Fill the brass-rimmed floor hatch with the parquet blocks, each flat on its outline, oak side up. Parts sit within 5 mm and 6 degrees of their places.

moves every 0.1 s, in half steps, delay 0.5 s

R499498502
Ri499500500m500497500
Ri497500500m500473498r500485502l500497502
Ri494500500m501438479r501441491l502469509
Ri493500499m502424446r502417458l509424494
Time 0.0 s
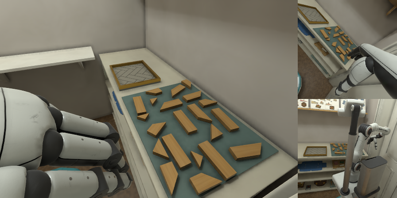C538 R464548266500600500575500566136t521485675i530648677m506649678r482650673l460647646e362467303

Rm503446439r503431425l510414454
Rm502478458r502469435l506446436
Rl501487452
Rm500498491r501500492l499502479
Ri500501500m500500493r501500497l501502491
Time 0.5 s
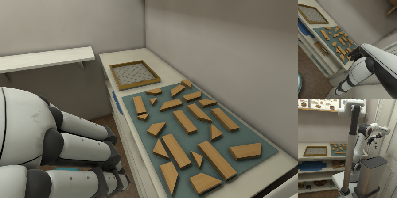C538 R464547266500600500575500566118t521485675i525648677m506600666r483607670l462626654e362467303

R487500514t500506501i500496500m500500495
R468500534t500511501i500490500l501500498
R466498538t500513501i500488500
R483498519t500513500i500489500
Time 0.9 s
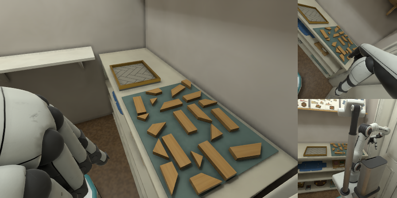C538 R464547266500600500575500566097t521484675i522643678m509562612r485557596l469555591e362467303

Rt499512500i499488500
Rt499512500i499488500
Rt500513500i500489500
Rt500512500i500489495 B504501497
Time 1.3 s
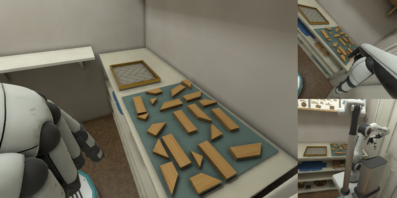C538 R460548271500600500575500566084t522493676i522635678m509562605r486557594l470555585e357466308

Rt501510499i500488488 B513502490
Rt500509494i501488481 B526505481
R502500505t500510486i502491484 B538507472
Rt501508483i502497491 B548508465
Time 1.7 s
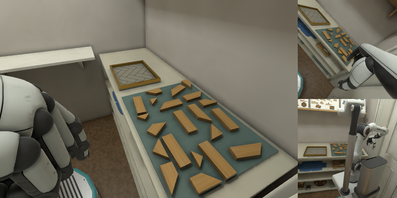C538 R459548272500600500575500566058t521511677i521618678m509562605r486557594l470555585e356466308

Rt500503492i501498497 B555509459
Rt501505491 B561510454
Rt500503498 B562510454
Rt501506497i501495498m500500496r500501497l501501497 B560509456
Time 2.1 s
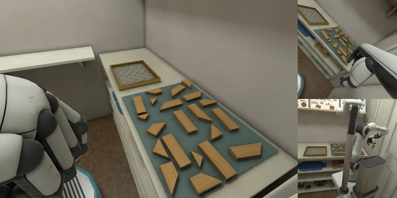C538 R463548273500600500579500562035t522525670i523601659m509562605r486557594l470555585e363466315

Rt501501499i499500500m501500500r499500500l501500500 B556508458
Rt500502499i500497499m500500499r500500499l500500499 B549508462
Rt500499498i499503501m500500502r500500502l500499502 B540507469
Rl500500501 B529505478
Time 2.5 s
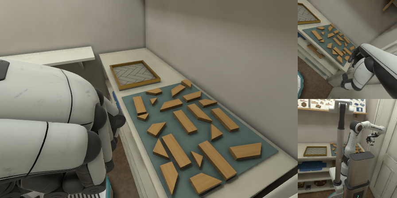C538 R475548277500600500586500551027t523532657i524600656m509562605r486557594l470555585e381466331

B516503488
Rm500500501
hold
hold
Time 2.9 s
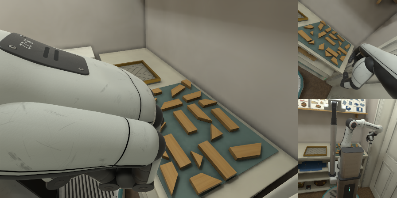C538 R485548278499600500591501542024t523534656i524597655m509562604r486557593l470556584e398466342

hold
hold
R499502502
R499512502e500512500
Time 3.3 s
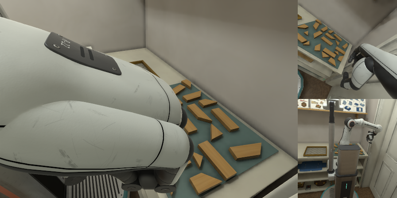C538 R488548278499600500592501539026t523533655i523600656m509562605r486557594l470555585e401466344

R499526502e500530500
R499540502e500542500
R500550500e501544498
R500552500e501542498
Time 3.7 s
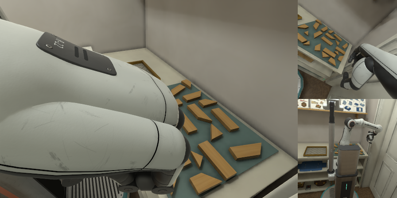C538 R487548278500600500592500539026t523533655i523600656m509562606r486557594l470555585e401466344

R499548502e500542500
R499538502e499542502
R499538502e499542502
R499540502e500542500
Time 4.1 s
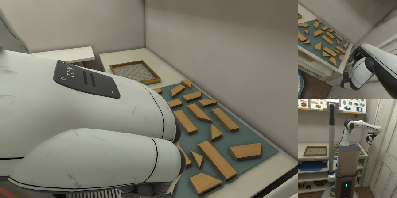C538 R487555278500600500592500539026t523533655i523600656m509562606r486557594l470555585e401474344

R499540502e500542500
R500542500e500542500
R500534500e500540500
R499522502e499536502
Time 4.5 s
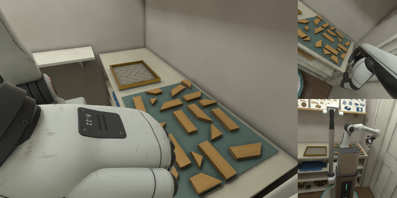C538 R487566278500600500592500539026t523533655i523600656m509562606r486557594l470555585e401483344

hold
hold
hold
hold
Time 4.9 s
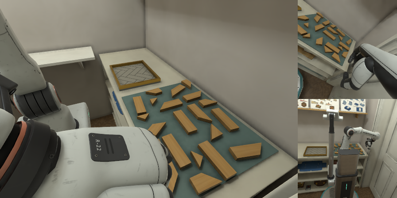C538 R487574277500600500592500539026t523533655i523600656m509562606r486557594l470555585e401492344

hold
R515504506500504500500
R530510511500508500500
R553518518500514500500
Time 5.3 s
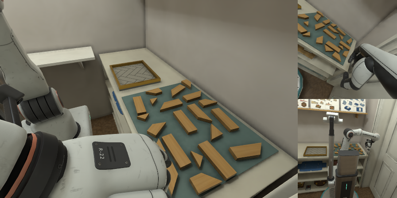C538 R487576278500600500592500539026t523533655i523600656m509562606r486557594l470555585e401494344

R570524525500520500500
R585530536498524499500
R595532543497526497500
R598532551497528497500
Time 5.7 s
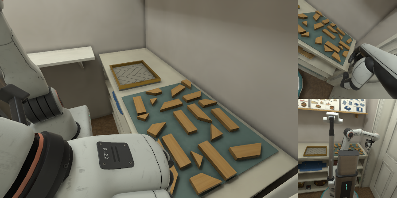C538 R490577279499600500593501536026t523533655i523600656m509562606r486557594l470555585e402494344

R596534556499528497500
R597534563498528495500
R596532570498528495500
R588530573498526495500
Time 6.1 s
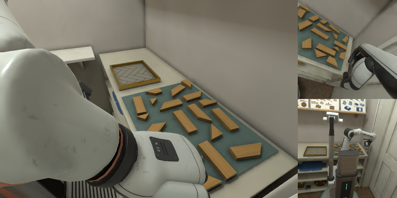C538 R511584287498600500598502517026t523533655i523600656m509562606r486557594l470555585e405495343

R586530574498526495500
R582530577498524495500
R577528579498524495500
R570526580498524495500
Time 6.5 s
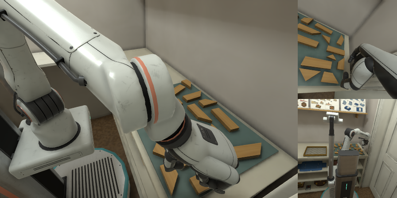C538 R529591298497600501600503499026t523533655i523600656m509562606r486557594l470555585e412496343

R569524584499522497500
R567526587499522497500
R564526589499522497500
R554524582499520497500
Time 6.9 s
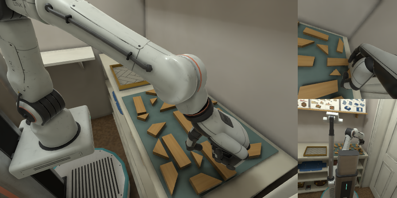C538 R547598314498600500598502480026t523533655i523600656m509562606r486557594l470555585e421498345

R539524562499514497500
R524522541499510497500
R509514519
R501510507
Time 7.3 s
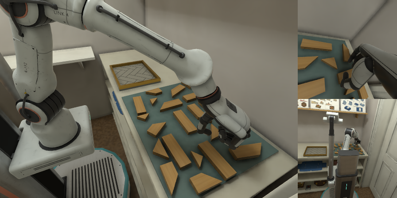C538 R562604332498600500593502463026t523533655i523600656m509562606r486557594l470555585e433502349

R498506499
R498506499
hold
hold
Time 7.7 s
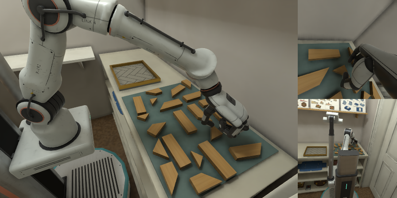C538 R568609342499600500590501456026t523533655i523600656m509562606r486557594l470555585e440506353

hold
hold
hold
R498496499
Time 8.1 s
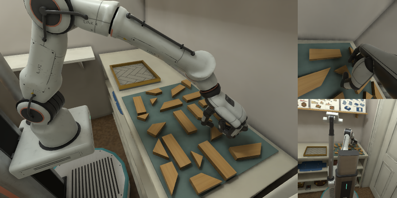C538 R568610342499600500590501456026t523533655i523600656m509562606r486557594l470555585e440506353

R496496498
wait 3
R497504501
R498510504
R498514504
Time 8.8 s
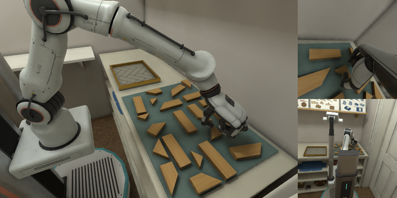C538 R568610342499600500590500456026t523533655i523600656m509562606r486557594l470555585e440506353

R498514504
R497514501501500498500
R498510499
hold
R498500499
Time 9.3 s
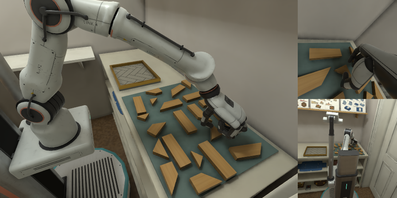C538 R568612343499600500590501456026t523533655i523600656m509562606r486557594l470555585e441506353

Rt501505500i500498500
Rt501507500i500495500
hold
Rt500498500i501495500
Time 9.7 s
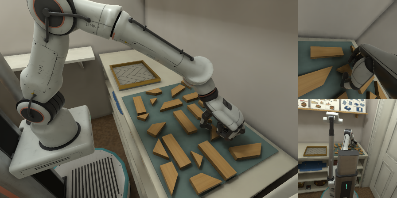C538 R568615343500600500590500456026t523533655i523600656m509562606r486557594l470555585e442507353

Rt500500499i500498499
Rt500502498i500497499m500500497r500500497l501500498
Ri500499499m500500496r500500496l501500496
R497492501t500505499i500497500m500500495r500500496
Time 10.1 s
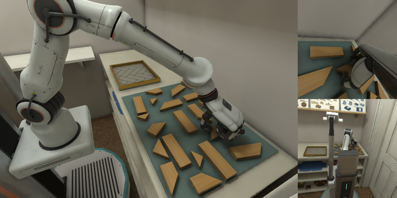C538 R568615343500600500590500456020t524538655i524597656m509562606r486557594l470555585e442507353

R497486501t501505499i501496499m500500496r500501496l500501497
R498476499t501506499i501495499m500500496l500501497
R498472499t501506498i501494497m500500496r500501497l500501497
R498472499t501507498i501493497r499501497l500501497
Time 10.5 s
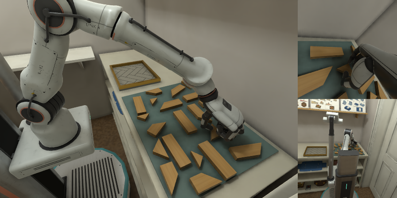C538 R568615343500600500590500456020t524537654i524595656m509562603r486557591l470556583e442507353

R498478499i501492497m500500497r499501497
R498484499t500508497m500501497r499501497l500501497
R498490499t500505498i501494498m500500496r500501496l501501497
R497494501m500501496l501501497
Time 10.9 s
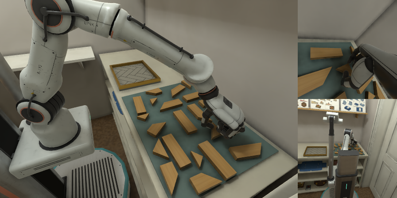C538 R568611343500600500590500456020t524538655i524596657m509562598r486558587l470557579e440506353

Rm500501496r500501497l500501498
Rr500502498l500501498
R498498499
R497496501500498500500
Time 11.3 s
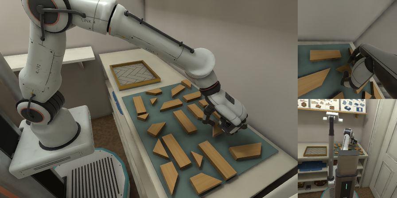C538 R568608343500600500590500456020t524538655i524596656m509562593r486559582l469558575e439505353

R497488518
R494480539500496500500
R492476570498490499500t501506498r499501499
R487478597500488500500m500500499
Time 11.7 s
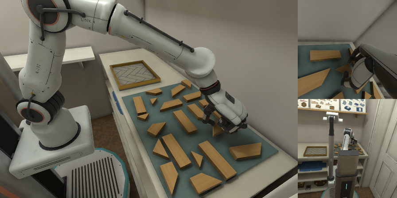C538 R568608343500600500590500456021t524538655i524595656m509564590r486561580l469560572e439505353

R480486613500486500500
R472494625500484500500t501507498i501493498
R466498629502484501500t501508498i501492497
R463498628502484501500t501509497i502491496
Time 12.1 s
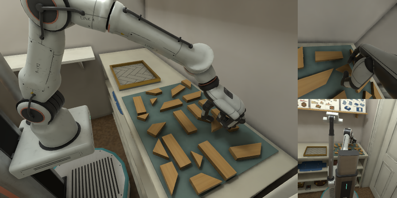C538 R567604354500600500592499461021t524538655i524595656m509564590r486561580l469560572e437504355

R457498625502482501500t501510497i502490496
R452500621502482501500t501512496i502489496
R447498619502484501500
R441500616504484502500
